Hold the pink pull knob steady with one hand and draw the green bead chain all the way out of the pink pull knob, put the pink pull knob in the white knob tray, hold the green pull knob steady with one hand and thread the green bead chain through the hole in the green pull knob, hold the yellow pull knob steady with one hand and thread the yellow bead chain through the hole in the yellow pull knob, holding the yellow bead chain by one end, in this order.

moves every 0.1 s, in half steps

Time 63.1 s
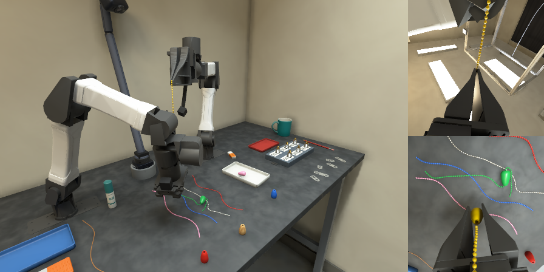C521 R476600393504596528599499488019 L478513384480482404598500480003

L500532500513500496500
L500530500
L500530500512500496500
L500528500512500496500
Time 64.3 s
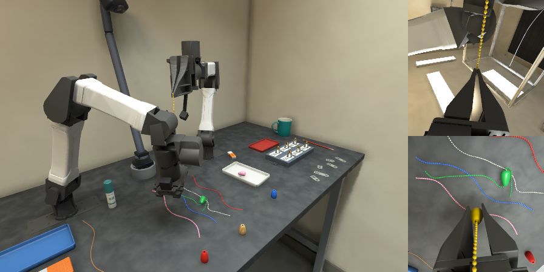C521 R476600393504596528599499488019 L478522384480495402598500480003

L502632510551498490500
L503642518555498489500
L504642524555498489500
L509634527553498489500
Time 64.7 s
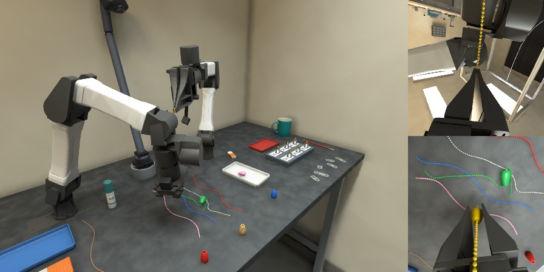C521 R476600393504596528599499488019 L477533385479511403598500479003

L509620527547498490500
L508598521539498493500
L507576517530498495500
hold
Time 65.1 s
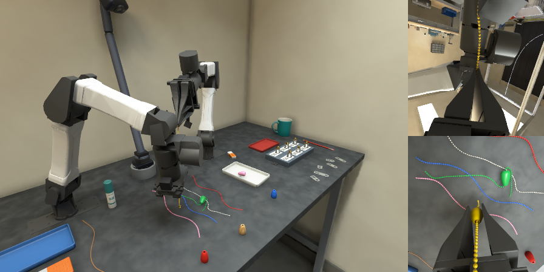C521 R476600393504596528599499488019 L478544388480526406598500479003

L503546508
hold
hold
hold
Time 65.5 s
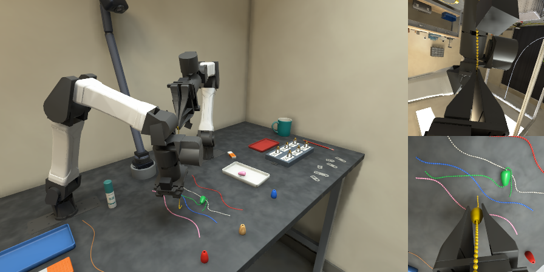C521 R476600393504596528599499488019 L478546388480529406598500479003

hold
hold
R498502490492502499500 L499536508510498498500
R492510475480504499500 L494546515513498496500
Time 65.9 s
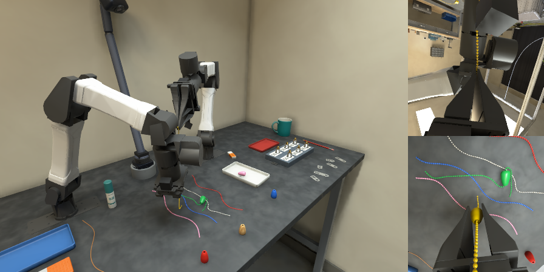C521 R476600393504596528599499488019 L478546388480529407598500479003

R479522449460508505500 L478582528523502492500
R465534421440514508500 L460620539535506488500
R451538401423518511500 L440662555546512482500
R441540386411520513500 L430696564553516479500
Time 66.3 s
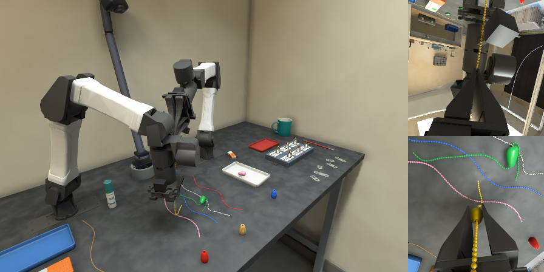C521 R472604386501600510599501484019 L472557392477539411597499475003

R436540383405520512500 L424716569557518478500
R432542385403520512500 L421726572559520476500
R433540391407520511500 L419720574557524478500
R439538399413518512500 L418706570556526481500
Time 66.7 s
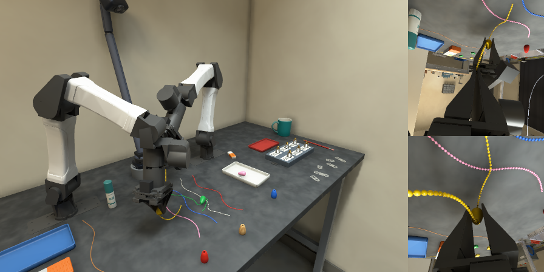C521 R462611374492596474597503478019 L460584401472562427593497462003

R447538415427514512500 L431694560552528481500
R459536434443510511500 L447682547548528482500
R472534454459506509500 L464656528540526485500
R481532471475504508500 L480626511533522489500
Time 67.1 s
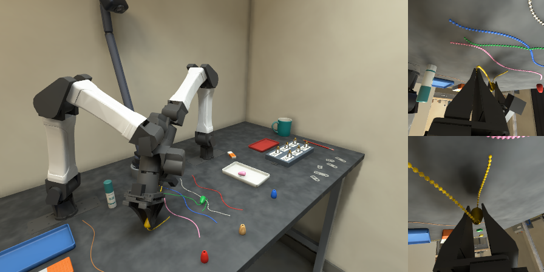C521 R456615366484587453596503473019 L454608407472579446588499453003

R489532484 L488586502521516492500
R494530491491500506504 L491550495512510496513
R495524497494500503500 L492524491
R496520499496500503511 L494512491
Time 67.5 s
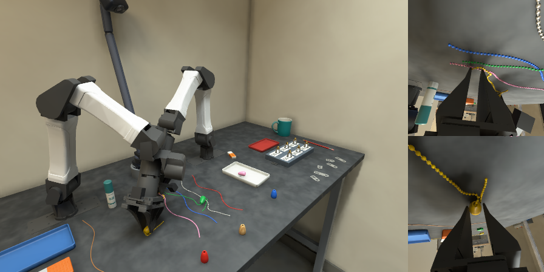C521 R455618364483585450596503472033 L452615408471583452586500449016

hold
hold
L499512496504502499500
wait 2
R496476499496500499500 L505484503506502497500
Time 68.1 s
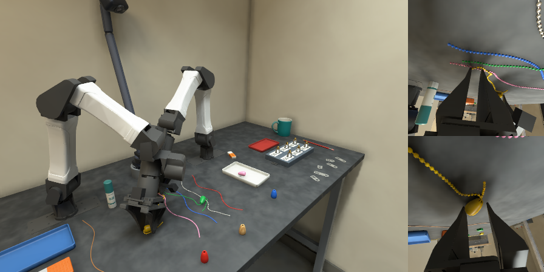C521 R455618364483585450596503472034 L452615407471583452586500448016

R497438494493502495500 L508456509508502497500
R494396491492502487500 L510422511506502497500
R495358483490506479507 L513394506500500500507
R489350455490516473500 L537382490496490503500
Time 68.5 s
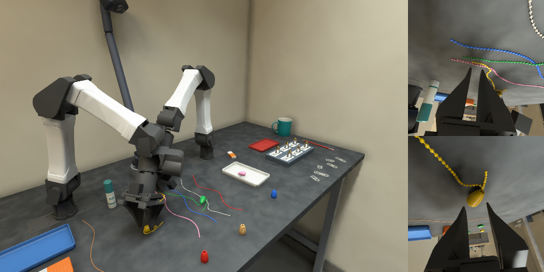C521 R454612364484585449596501472041 L453611408473585455586500448023

R467364422488532476509 L570386472495476505515
R427390388489550484500 L619398460496460503500
R394410361490564491510 L659410457500448500515
R385424369491564493500 L673414467500444500500
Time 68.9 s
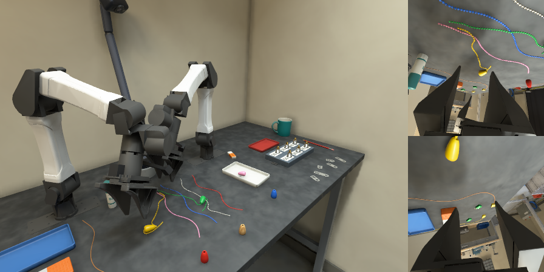C521 R450597353486585449589489457060 L464597402477582448592500460053

R397428391490556491500 L665412479498446502507
R425440425490540491500 L628420489494458503500
R454456455493524493500 L586434496494472503500
R476470478495514495500 L547454500
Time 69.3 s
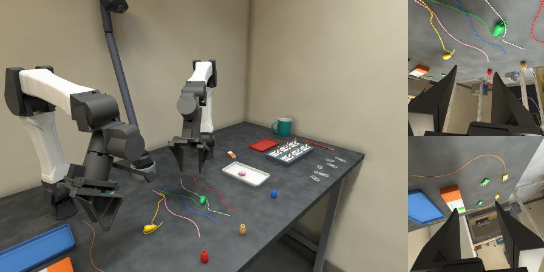C521 R438590340476584451577485437060 L485588398490581442599500483060

hold
R497482492 L507480503498498502500
hold
hold
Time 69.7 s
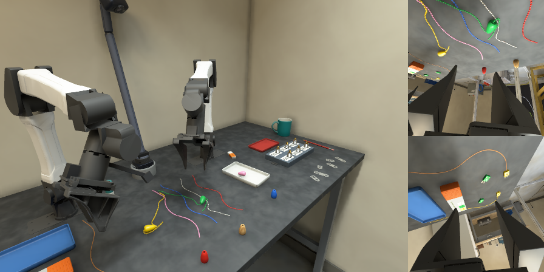C521 R437589339475584451576485436060 L488587399492581443599500486060

hold
hold
hold
hold
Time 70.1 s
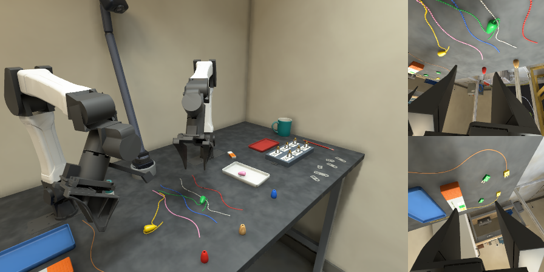C521 R437589339475584451576485436060 L488587399492581443599500486060

hold
hold
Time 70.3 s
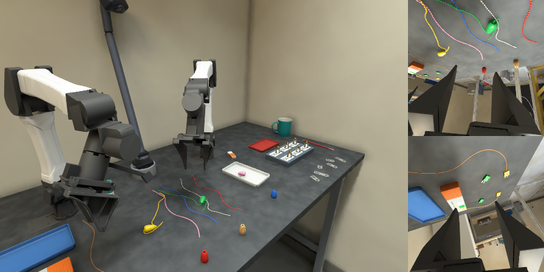C521 R437589339475584451576485436060 L488587399492581443599500486060

hold
hold
hold
hold
hold
hold
hold
hold
hold
hold
hold
hold
hold
hold
hold
L500482500
done
